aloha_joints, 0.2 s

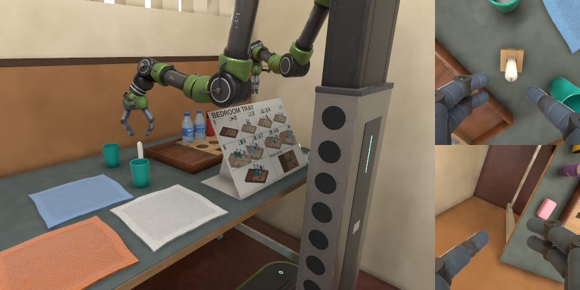R joints 21 25 83 -24 -77 -142, 612 -468 241, 0 1 -100, -50 87 1, 43, tips 0 -30 145, 12 30 147, -12 29 147. L joints 9 5 99 -24 -74 -139, 528 329 163, -3 -3 -100, 66 75 -4, 42, tips 0 30 146, 12 -29 146, -12 -29 147. Torso joints 777. Base. Camera -427 836 448, 69 -66 -31, -69 -72 0
[0.153, 0.080, 1.723, -0.419, -1.291, -2.432, 0.33, 0.000, 0.030, 0.146, 0.012, -0.029, 0.146, -0.012, -0.029, 0.147, 0.362, 0.434, 1.457, -0.425, -1.343, -2.476, 0.34, 0.000, -0.030, 0.145, 0.012, 0.030, 0.147, -0.012, 0.029, 0.147, 0.777, 0.000, 0.000, 0.000]

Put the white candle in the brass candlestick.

[0.154, 0.074, 1.716, -0.422, -1.277, -2.426, 0.33, 0.000, 0.029, 0.146, 0.012, -0.028, 0.147, -0.012, -0.028, 0.147, 0.366, 0.438, 1.454, -0.437, -1.348, -2.467, 0.34, 0.000, -0.030, 0.145, 0.012, 0.030, 0.146, -0.012, 0.029, 0.147, 0.777, 0.000, 0.000, 0.000]
